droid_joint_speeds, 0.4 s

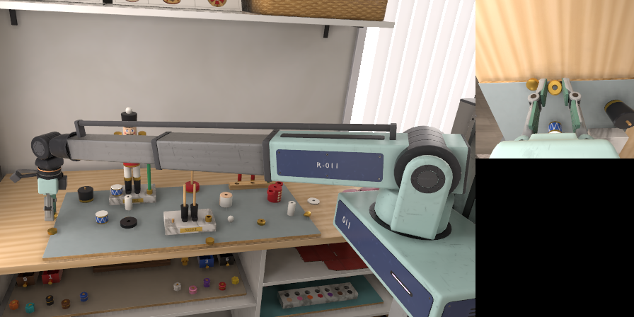R joints 34 81 266 259 3 -76 145, 885 -541 53, 10 0 -99, 1 -100 0, 27. Torso joints 698. Base. Camera 585 594 705, -23 -89 -38, -97 23 6

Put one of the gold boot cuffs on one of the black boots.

[0.16, 0.05, -0.134, -0.133, 0.27, 0.22, -0.23, 1.00, 0.000, 0.000, 0.000, 0.000]
